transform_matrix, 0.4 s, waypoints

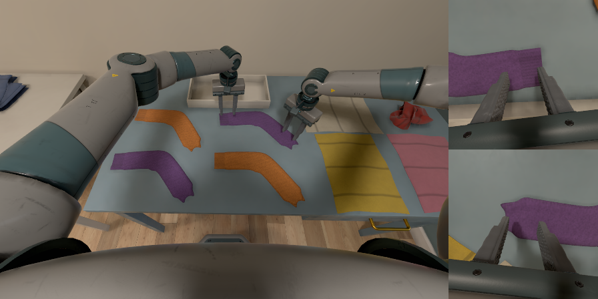R 602 -289 879, 0 0 -100, 79 61 0, 48. L 727 -17 879, 0 0 -100, -8 100 0, 48. Base. Head 0 58. Camera 126 -2 1511, 53 0 -85, 0 -100 0
right matrix: -0.613 0.790 -0.001 0.602 0.790 0.613 -0.002 -0.289 -0.001 -0.002 -1.000 0.879; gripper: 0.048
left matrix: -0.997 -0.082 -0.004 0.727 -0.082 0.997 0.003 -0.017 0.003 0.003 -1.000 0.879; gripper: 0.048
base: 0.000 0.000 0.000
head: 0.000 1.011

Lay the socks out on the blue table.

right matrix: -0.613 0.790 -0.001 0.602 0.790 0.613 -0.002 -0.287 -0.001 -0.002 -1.000 0.848
left matrix: -0.997 -0.083 0.003 0.728 -0.083 0.997 -0.005 -0.017 -0.002 -0.005 -1.000 0.847
head: 0.002 1.011
